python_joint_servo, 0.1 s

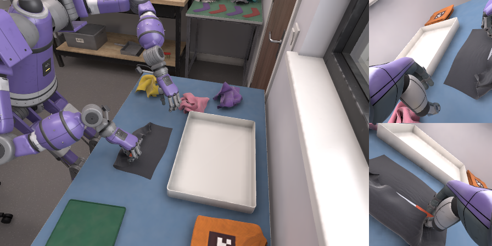R joints 37 40 -30 119 16 -74 41, 471 -191 27, 2 0 -100, 100 2 2, 8, tips 15 37 124, 21 60 126, 3 60 125, -12 53 122. L joints 122 34 -123 100 55 -32 55, 545 62 88, 0 0 -100, -82 57 1, 39, tips 14 -20 124, 21 -74 125, 4 -74 125, -13 -75 122. Torso joints 431. Base. Camera 790 -712 762, -15 71 -69, 97 24 3
right.servo_j([0.638, 0.696, -0.521, 2.074, 0.282, -1.288, 0.717])
right.gripper.move(0.008)
right.move_thumb(0.015, 0.037, 0.124)
right.move_index(0.021, 0.060, 0.126)
right.move_middle(0.003, 0.060, 0.125)
right.move_ring(-0.012, 0.053, 0.122)
left.servo_j([2.131, 0.593, -2.151, 1.752, 0.964, -0.556, 0.966])
left.gripper.move(0.039)
left.move_thumb(0.014, -0.020, 0.124)
left.move_index(0.021, -0.074, 0.125)
left.move_middle(0.004, -0.074, 0.125)
left.move_ring(-0.013, -0.075, 0.122)
torso.move(0.431)
base.move(0.000, 0.000, 0.000)

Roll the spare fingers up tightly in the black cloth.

right.servo_j([0.643, 0.699, -0.516, 2.085, 0.291, -1.302, 0.716])
right.gripper.move(0.000)
right.move_thumb(0.018, 0.062, 0.114)
right.move_index(0.020, 0.045, 0.120)
right.move_middle(0.004, 0.051, 0.122)
left.gripper.move(0.040)
left.move_thumb(0.015, -0.019, 0.124)
